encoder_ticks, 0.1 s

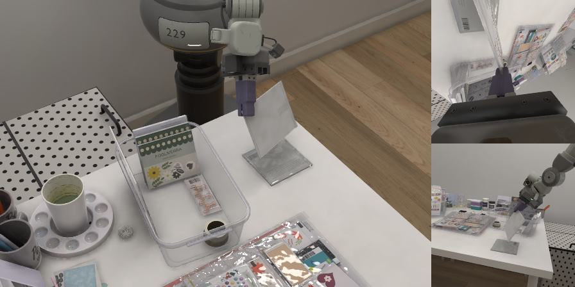R joints -41 39 -17 111 14 -11 49, 583 254 167, 67 16 -73, 33 81 48, 2. Torso joints 87. Camera 1540 411 1004, -70 -16 -69, -22 98 -1
1577,2492,1860,3311,2208,1925,2605,2,87

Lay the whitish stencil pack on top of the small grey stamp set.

1628,2573,1959,3371,2283,1659,2770,0,87
